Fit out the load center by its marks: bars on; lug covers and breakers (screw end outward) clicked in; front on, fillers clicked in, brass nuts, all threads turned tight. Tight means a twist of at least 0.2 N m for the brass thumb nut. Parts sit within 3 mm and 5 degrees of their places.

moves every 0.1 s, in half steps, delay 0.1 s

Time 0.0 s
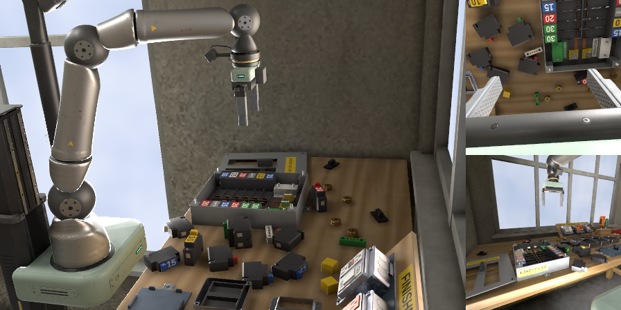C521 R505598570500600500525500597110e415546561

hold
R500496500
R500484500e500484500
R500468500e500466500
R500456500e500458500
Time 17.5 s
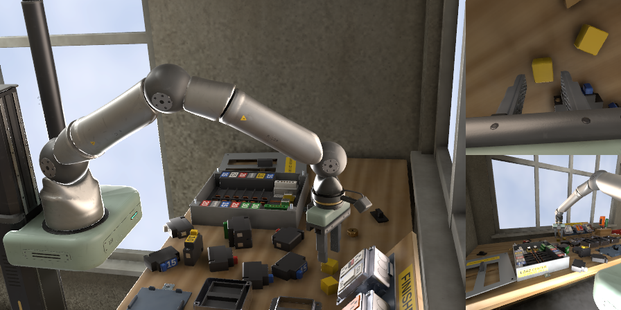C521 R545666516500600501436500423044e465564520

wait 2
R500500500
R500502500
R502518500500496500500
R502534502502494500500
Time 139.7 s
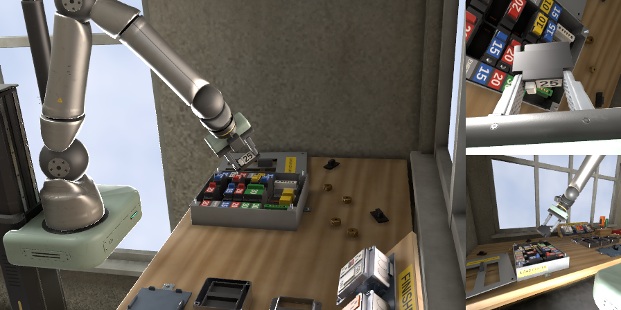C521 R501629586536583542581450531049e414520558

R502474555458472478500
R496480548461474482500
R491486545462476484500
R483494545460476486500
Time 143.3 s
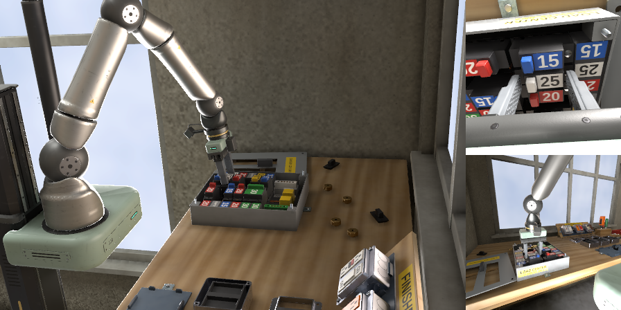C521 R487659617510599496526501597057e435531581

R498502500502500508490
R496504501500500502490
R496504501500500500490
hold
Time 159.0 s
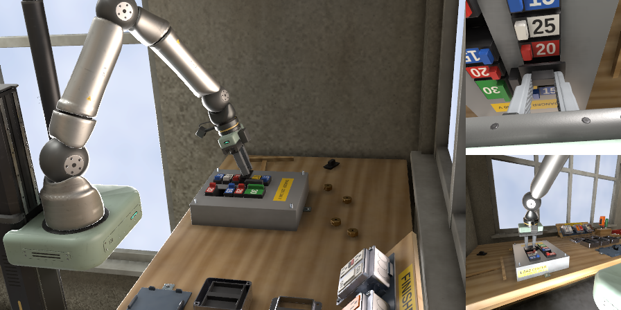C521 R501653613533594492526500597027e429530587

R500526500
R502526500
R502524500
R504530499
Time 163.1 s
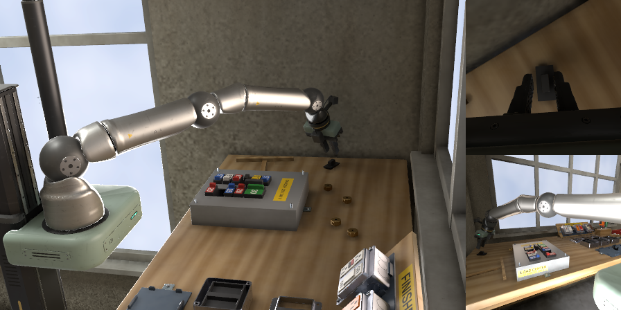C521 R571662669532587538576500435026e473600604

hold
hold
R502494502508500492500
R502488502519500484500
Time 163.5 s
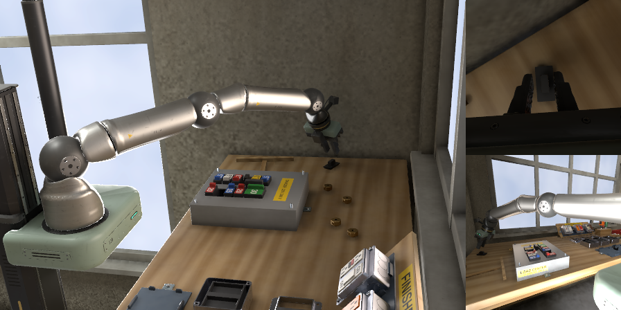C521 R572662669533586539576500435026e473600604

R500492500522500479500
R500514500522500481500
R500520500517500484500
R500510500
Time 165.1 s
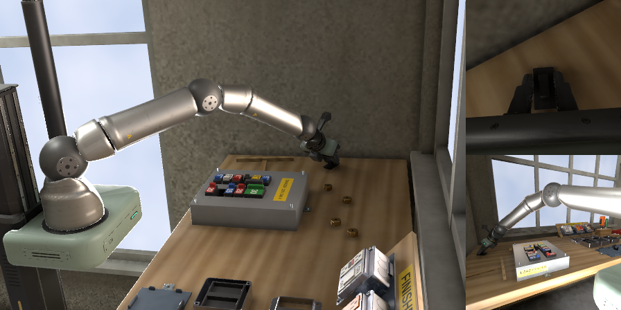C521 R572671670546570554576500435025e475589596

hold
hold
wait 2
R508482488498492500500
R516464470494480501500
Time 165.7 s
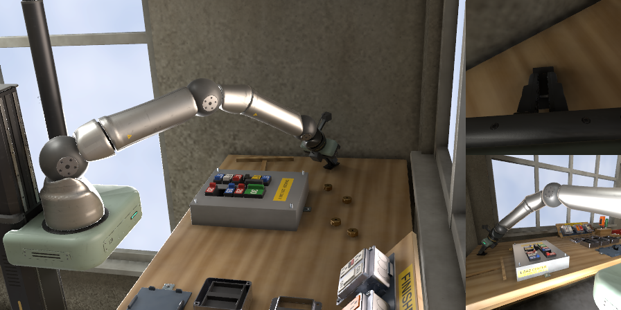C521 R572670669545571555577501436011e475589595

R521462436491462504500
R514472405489444506500
R499478382493438506500
R478484374497438505500
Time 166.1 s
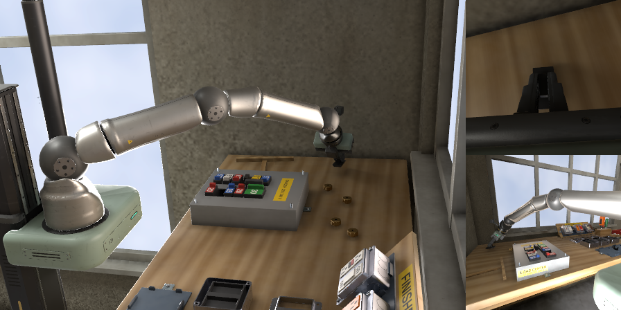C521 R575663653524576560593499464011e480593586

R460490374503440503500
R448498376507444503500
R439504382509450502500
R436512393511456502500
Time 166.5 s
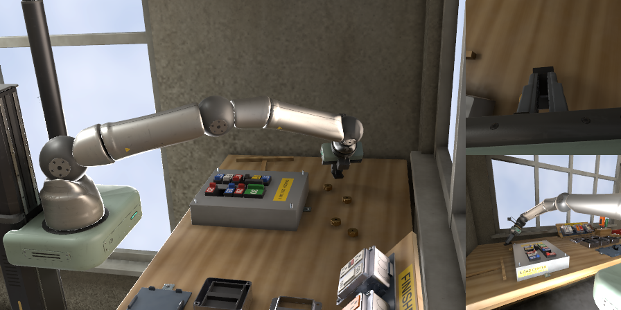C521 R566661625495575566600501507011e484594567

R446524420508468500500
R462528449506480501500
R481520478
R494508493
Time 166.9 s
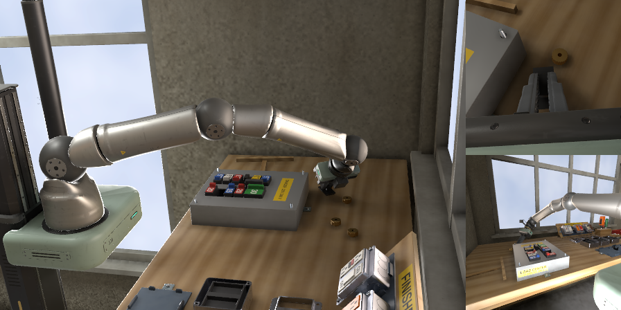C521 R556666610481571568596500527011e484592554

hold
hold
R498512500
R498522500
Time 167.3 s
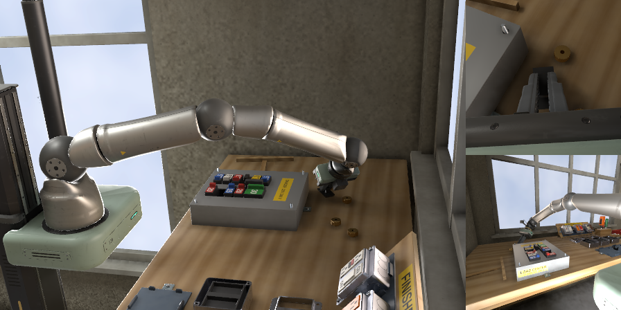C521 R556666609481571568596500527011e484592553

R500522500
R500516500
R500510502
hold
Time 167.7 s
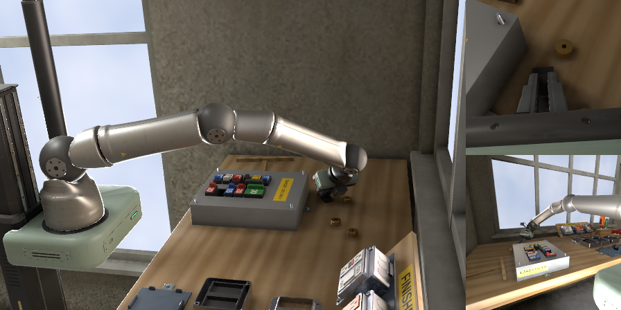C521 R556670609481571568596500527011e485595553

hold
R500502500500500498515
hold
R500500500500500500500
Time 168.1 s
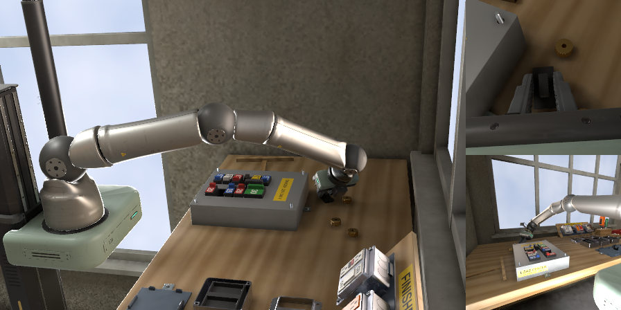C521 R556671610481571568596500527026e485595553

hold
R500496500
R500474500500498498500
R500452500497492495518
R500452498491474475500
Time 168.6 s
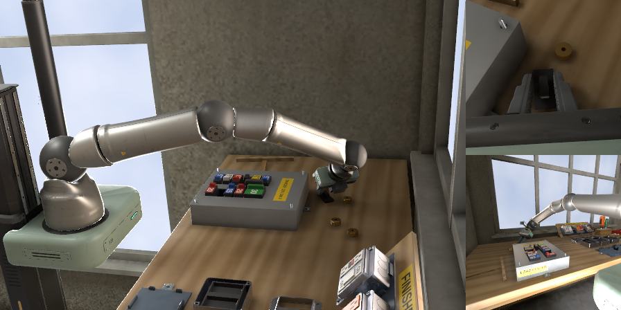C521 R556667609481571567596499528026e485593553

R500466498482456457500
R500480498479446451500
R500490498477440452500
R502498498474438457500
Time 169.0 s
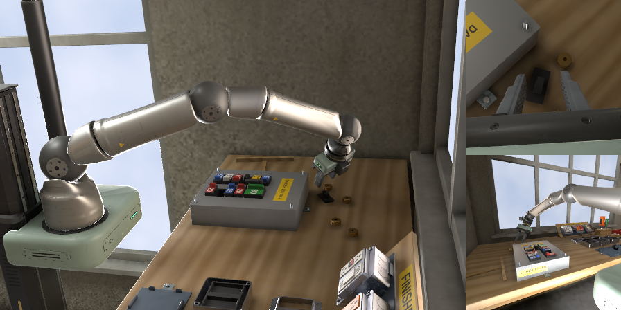C521 R556660609485585551576477560044e482583557

R502500498473436461500
R502504498472434465500
R500508498471432470500
R500510498470430474500e493492532
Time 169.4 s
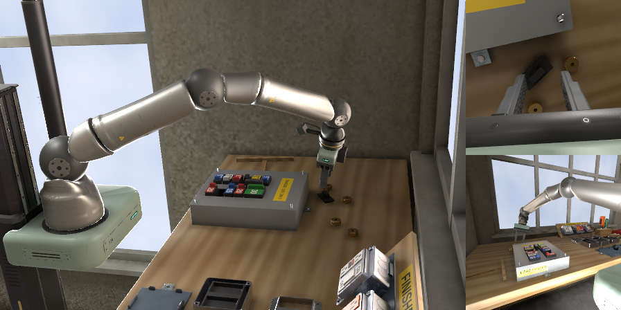C521 R556661608492596526529477593044e479577565

R501514496471430480500
R502516498474442485500
R500518500479456490500
R500512500487476497500
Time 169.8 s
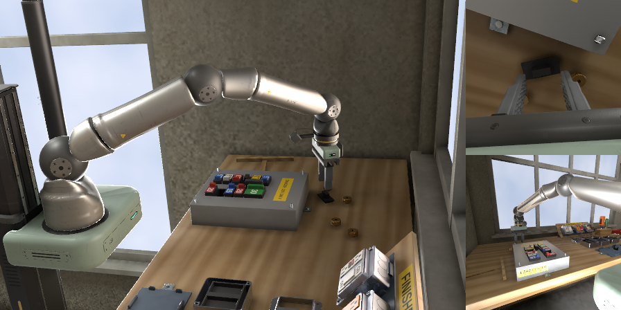C521 R556664608499600503479496598044e478576572

hold
hold
hold
R502518498502500498500
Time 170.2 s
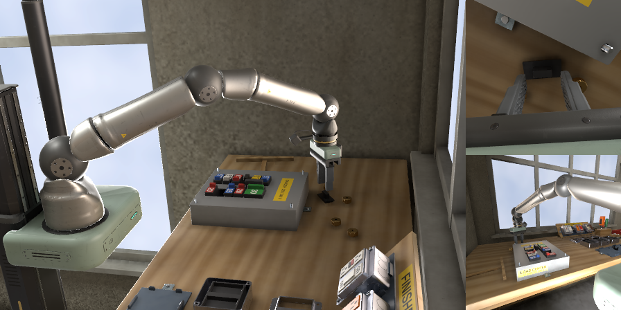C521 R556665608500600499473500596044e478577574

R501536496
R499536496
R500526500
R500514500
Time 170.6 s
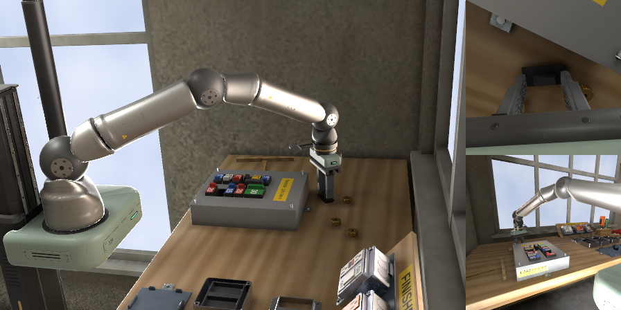C521 R556671607501600500473500596044e479578574

hold
hold
R500500500500498500460
R500500500500498500460
R500500500500500500462
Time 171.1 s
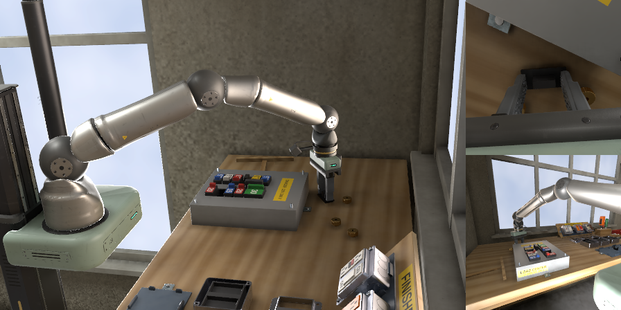C521 R556672607501600500473500596044e479579574

hold
hold
hold
R500470500
R496440501500502500500
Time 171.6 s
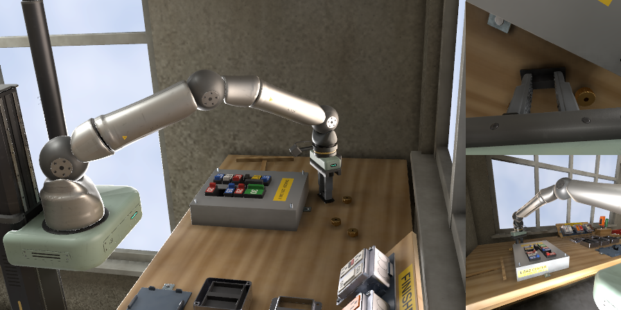C521 R556672607500600500472500596027e479579574

R480414502500510500500
R460406505500516500500
R429418501500522500500
R405444494500528502500
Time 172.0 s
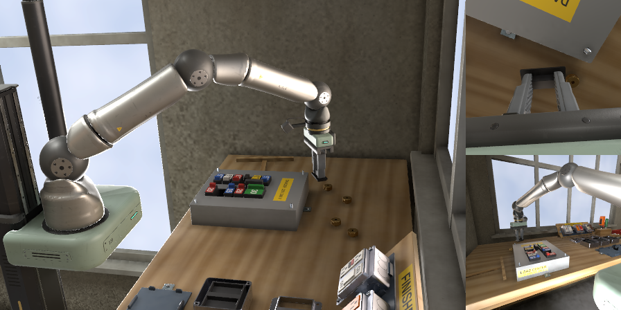C521 R550653608501600500481500598027e473566573

R391466489500528502500
R384482486500526502500
R382492485500524500500
R384498482500522500500
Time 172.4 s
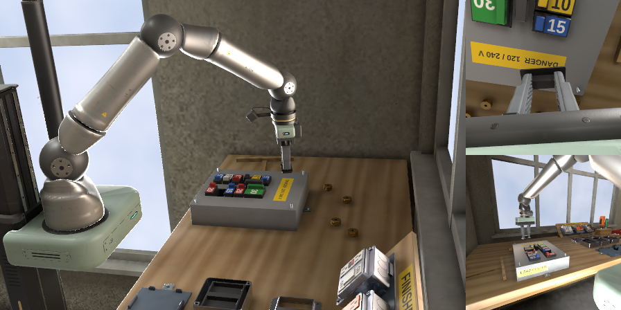C521 R525646606501600500502500600027e457545570

R383502481500520502500
R385506478498518502500
R385510478498518502500
R389512479500516502500
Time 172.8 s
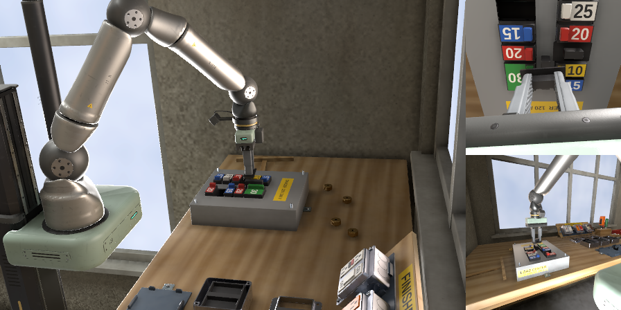C521 R500647601501600500517500599027e440531568

R410514483500512500500
R436514487500508500500
R468510493
hold
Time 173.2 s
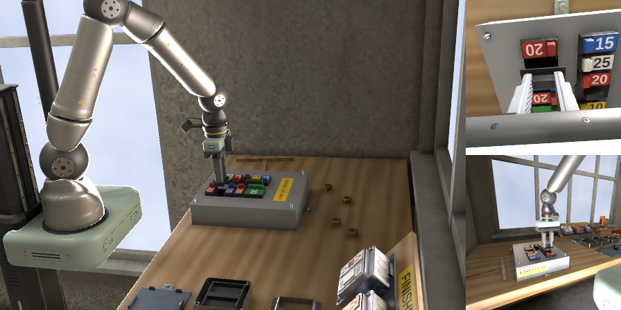C521 R483650598502600500525500597027e428525567

R500500500
hold
R500502500
R500520502498500502500
R498536502
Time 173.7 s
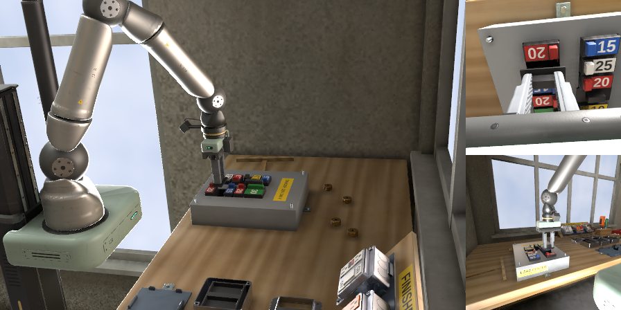C521 R481650597501600500525500597027e428525567

R500538500
R500534500
R500534500
R500532500
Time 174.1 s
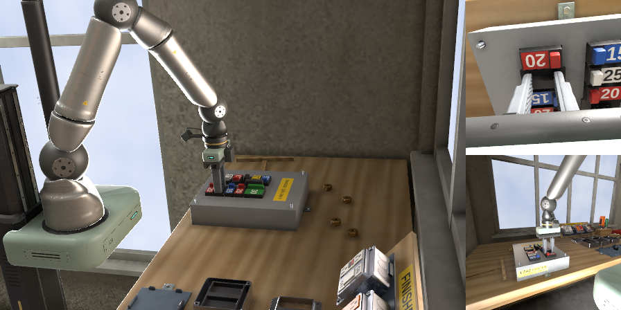C521 R481658597500600499525501597027e434528569

R500532500
hold
R498520500
R498512500
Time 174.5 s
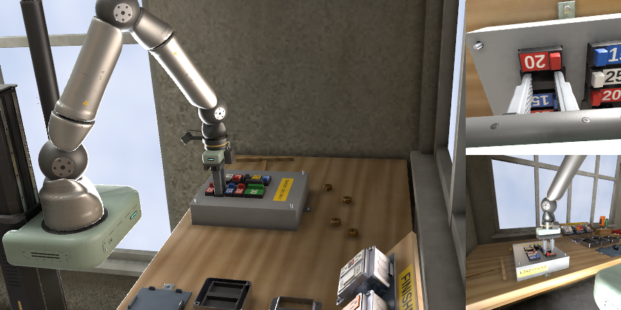C521 R481659597501600499525500597027e434528570

R498506500
R500502500
R500500500
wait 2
R498500502500500502510
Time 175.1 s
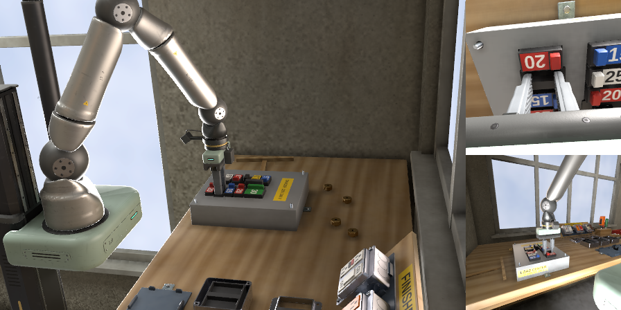C521 R481659597501600500525500597027e434528570

R498500500500500502507
R500500500
hold
R502484500500498500500
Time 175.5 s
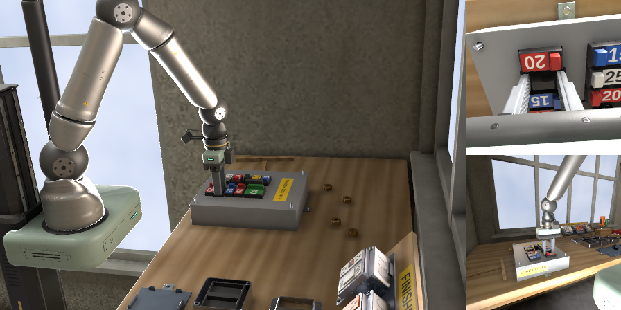C521 R481658597500600500525500597034e434528569

R502458500
R521442491498480498504
R553444478498448500500
R579460470500424502500
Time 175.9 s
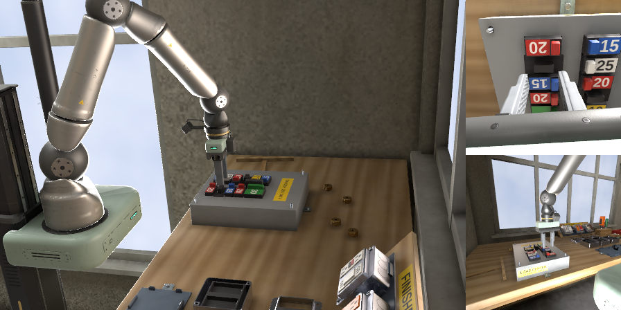C521 R485649596501600499513501599038e429526567

R590482464500412502500
R596498463500404500500
R598508462500402500500e570540456
R598514462500402500500e574546453
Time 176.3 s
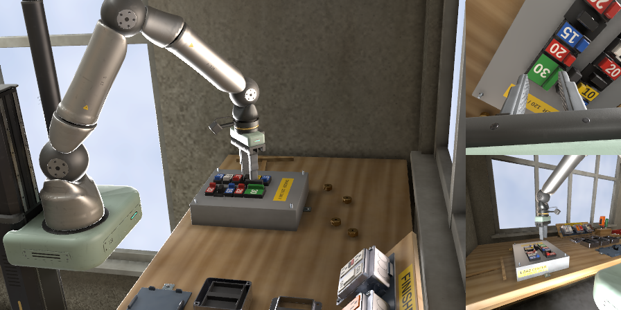C521 R505645588500600499447500585038e439530560

R598520462500402498500e572552456
R597524465500402498500e570560456
R596528463500402500500
R598532462500402500500
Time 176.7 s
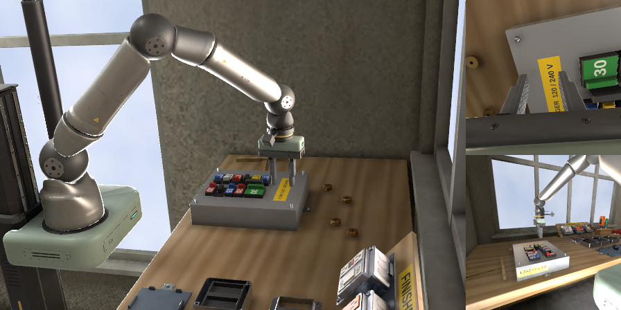C521 R527650580500600500403500525038e455542549

R598536462500402498500
R593542465500406498500
R585546467500412498500
R568546475500430498500
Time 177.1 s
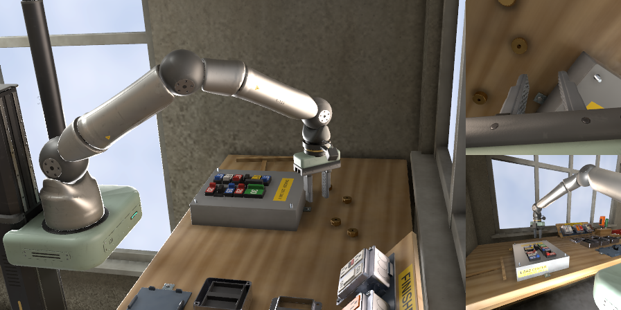C521 R548658572500600500411500454038e470561541

R546544484500454500500
R525532494500474500500
R510514500
R500502502
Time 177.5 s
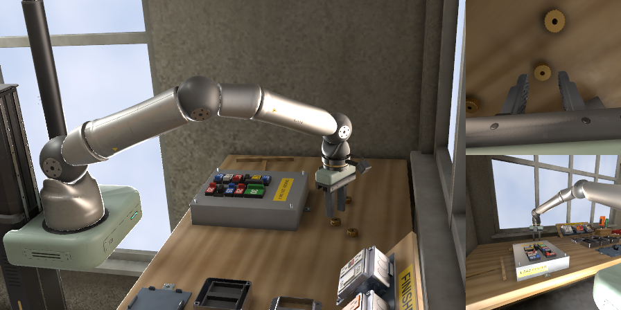C521 R557667568499600500430499429038e478575540

hold
hold
R500518502502500498500
R500534502
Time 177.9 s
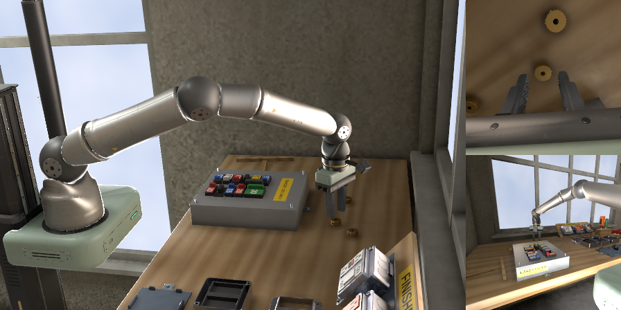C521 R557667569500600500430500429038e478576540

R500536500
R500526500
R500514500
R500504500
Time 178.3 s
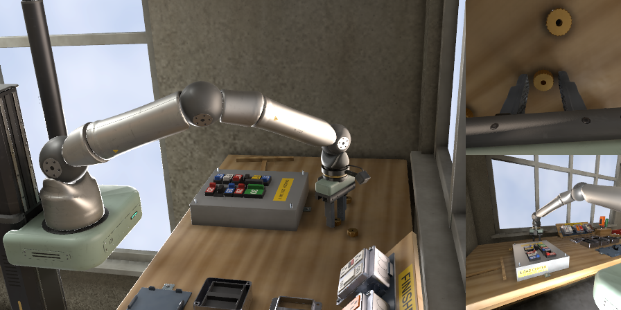C521 R557674569501600501430501429038e479579540

hold
R500500500500500500462
hold
hold
hold
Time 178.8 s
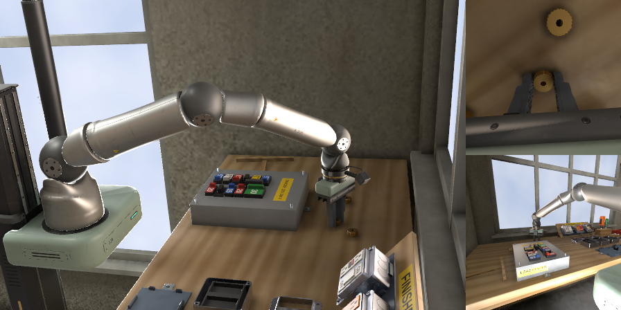C521 R557674569501600501430501429025e479579540

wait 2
R496468501500498500500
R487432499500492500500
R459412499500474500500
R428414497500454502500
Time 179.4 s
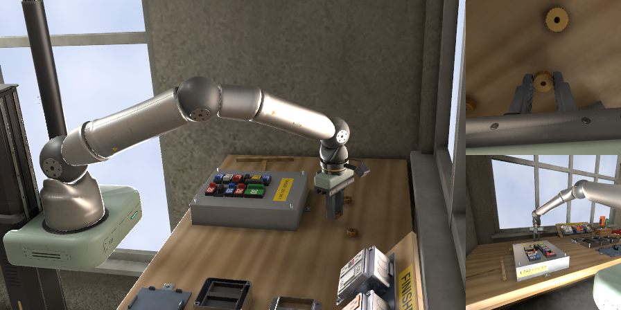C521 R556667569501600500432501427025e477574539

R403434495500438502500
R394462494500432500500e434430449
R411490497500444500500
R436508500500460502500
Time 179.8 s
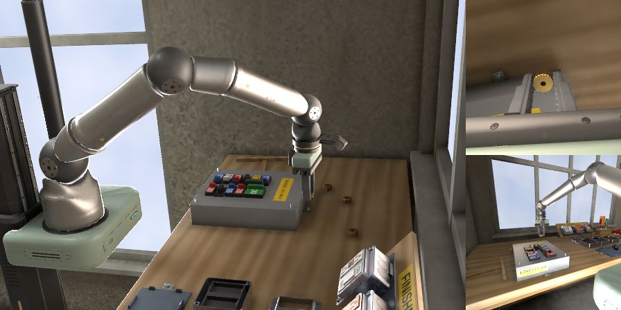C521 R537652568501600500469501405025e463556530

R467510501500478502500
R490504500
hold
hold
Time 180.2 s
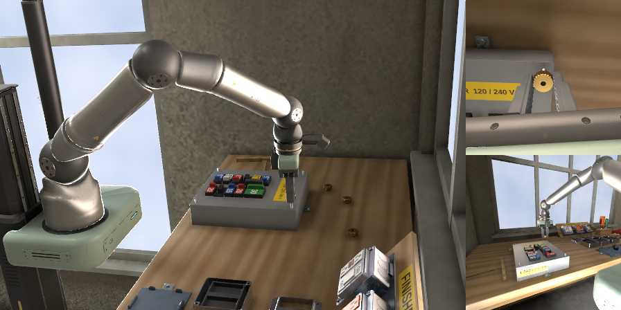C521 R528654568501600501487501401025e459552526

R500510498
R500520498498500500500
R500522500
R500518502
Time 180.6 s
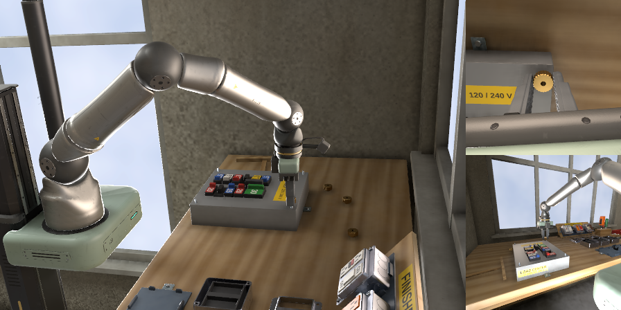C521 R528656567500600500487500401025e460553526

R500512500
hold
hold
R500504498500526500500
R500504500500556500500
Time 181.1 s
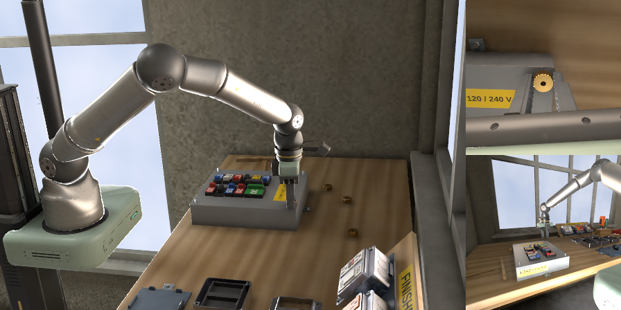C521 R528658568500600500487500401025e461554527

R500504498500584500500
R500504498500606500500
R500504498500614500500
R500504498500616500500
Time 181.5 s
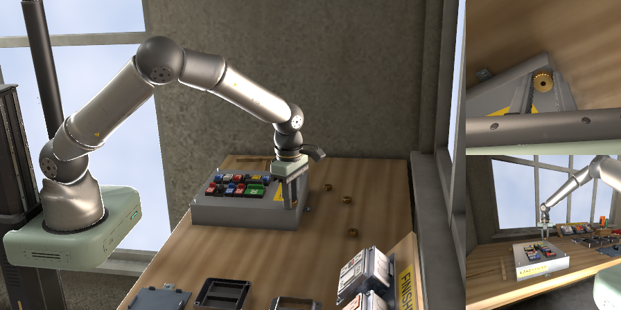C521 R528658568500600500433500426025e460551533

R498504498500618500500
R498504498500618500500
R498504498500616502500
R498504498500616502500
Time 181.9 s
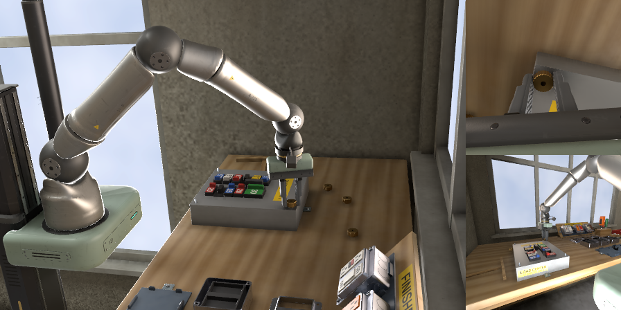C521 R528658568500600500400500505025e459547541

R498504498500618500500
R498504498500618500500
R498504498500618502500
R498504498500618500500
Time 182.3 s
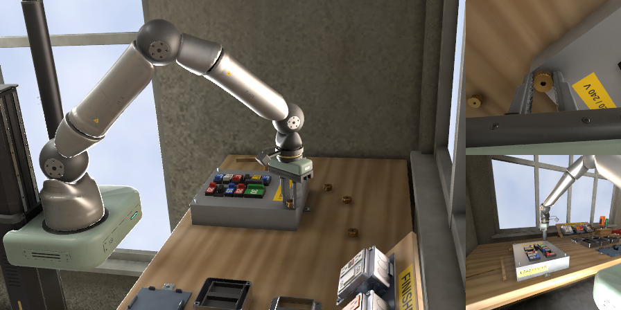C521 R528658568500600500441500580025e458545550

R496504499500616500500
R496504499502616502500
R496504501502618502500
R496504501500618500500
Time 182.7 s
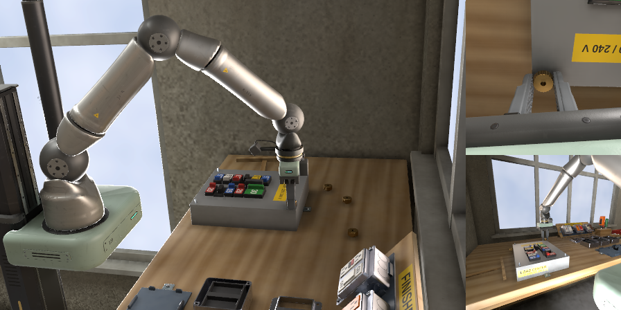C521 R528658567501600500525500597025e457544558

R496504501500618500500
R496504501502616502500
R496504501502616500500
R498504500500618500500
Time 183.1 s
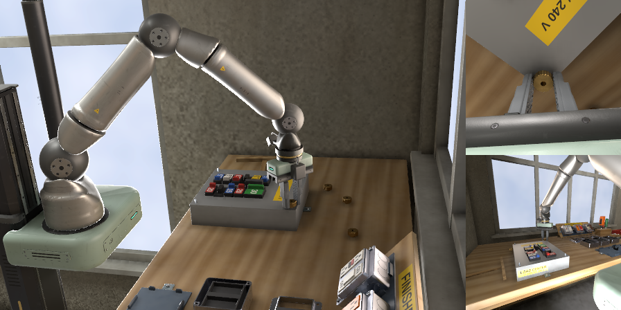C521 R528658567500600500591500542025e457544567

R498504500500618500500
R498504500500616500500e499506533
R498506500500616500500
R498506500500614500500
